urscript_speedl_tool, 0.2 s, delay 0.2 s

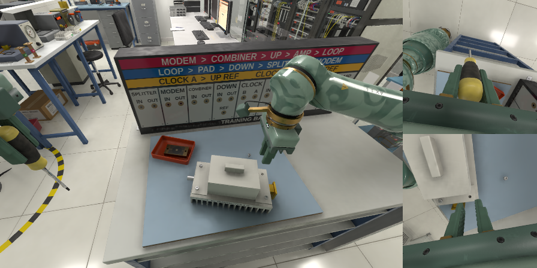R 173 348 275, -1 100 -1, 6 2 100, 20. L -327 228 194, 0 100 0, -16 0 99, 29. Base. Head -7 44. Camera 492, 0 70 72, 100 0 0

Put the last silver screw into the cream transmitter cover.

speedl(in_tool([0.004, 0.150, 0.174, -0.01, 0.00, -0.15]), a=5) # right
rq_move(210) # right
speedl(in_tool([0.000, 0.000, 0.000, 0.00, 0.00, 0.00]), a=5) # left
rq_move(255) # left
set_base([0.000, 0.000, 0.00])
set_head([0.00, 0.00])
